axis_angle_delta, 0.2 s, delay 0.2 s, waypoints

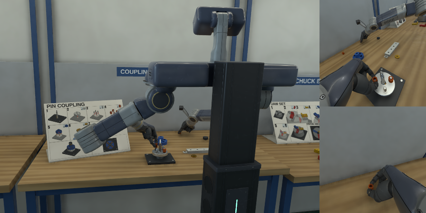R 766 -117 20, 41 45 -80, 77 -64 4, 4, tips 15 32 124, 16 59 125, 7 44 65, -9 40 58, -21 40 52. L 384 150 80, -22 -37 -90, -81 58 -3, 4, tips 15 -34 124, 16 -61 125, 7 -45 63, -10 -42 56, -22 -42 51. Base. Camera -901 463 548, 95 -24 -20, -24 -97 3

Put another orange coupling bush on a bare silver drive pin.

right position: -5.6 3.2 3.6; rotation: 0.00 0.00 1.00 13.9; gripper: 0.0; thumb: 0.1 0.7 -0.2; index: 0.1 -0.9 -0.3; middle: 0.0 0.1 -0.2; ring: 0.0 0.1 -0.1; little: 0.0 0.1 -0.1
left position: 0.0 0.0 -1.3; rotation: 0.37 -0.93 -0.01 0.8; gripper: 1.1; thumb: 0.0 0.5 0.0; index: 0.0 -0.5 0.0; middle: 0.0 0.0 0.0; ring: 0.0 0.0 0.0; little: 0.1 0.1 0.0
base: 0.0 0.0 0.0
